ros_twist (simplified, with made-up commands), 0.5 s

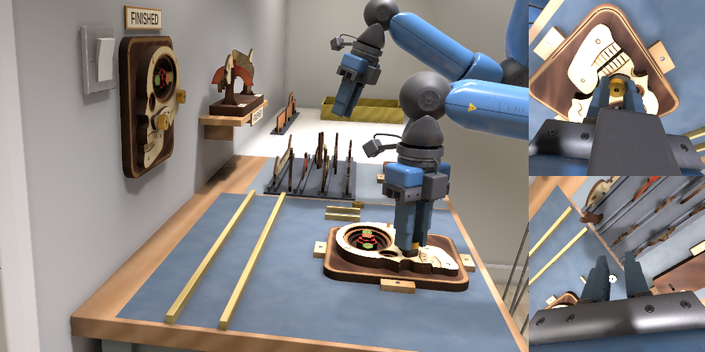R 487 -199 196, 31 1 -95, -46 -87 -16, 24. L 356 221 56, 0 0 -100, 76 65 0, 23. Camera 454 1082 371, 15 -95 -25, -99 -17 3

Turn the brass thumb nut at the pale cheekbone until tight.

right_twist: {linear: {x: 0.000, y: 0.000, z: 0.000}, angular: {x: 0.00, y: 0.00, z: 0.00}}
right_gripper: {position: 0.024}
left_twist: {linear: {x: -0.001, y: 0.001, z: 0.000}, angular: {x: 0.00, y: -0.02, z: -2.08}}
left_gripper: {position: 0.020}
